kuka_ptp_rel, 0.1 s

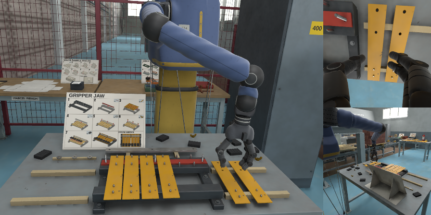R joints 83 9 -109 68 -71 0 64, 858 15 101, -1 -4 -100, 6 100 -4, 63, tips 0 -43 176, 15 42 178, -15 42 178. Torso joints 919. Base. Camera 1698 -451 607, -94 17 -30, 17 98 5

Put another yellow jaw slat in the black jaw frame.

PTP_REL {A1 -0.56, A2 -1.93, A3 -0.56, A4 -2.26, A5 0.91, A6 0.75, A7 -0.07}
GRIP(63.1)
